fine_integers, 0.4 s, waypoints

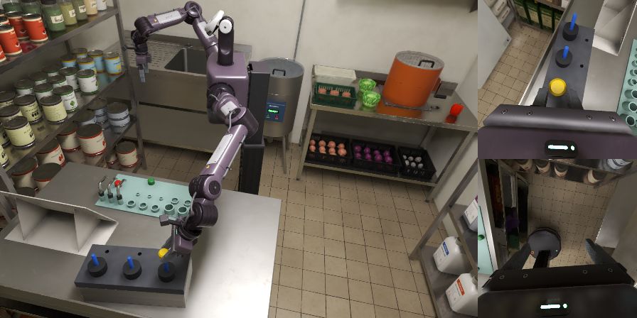R 484 -241 354, 0 0 -100, 0 -100 0, 110. L 249 829 257, 57 4 -82, 7 -100 0, 32. Base. Camera 101 1407 1109, -8 -77 -63, -100 6 6
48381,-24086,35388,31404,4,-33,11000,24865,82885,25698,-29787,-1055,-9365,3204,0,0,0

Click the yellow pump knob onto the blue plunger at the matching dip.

48366,-24077,35397,31402,5,-17,11000,24831,82829,24955,-29787,-1058,-9364,23,-21,-1,0
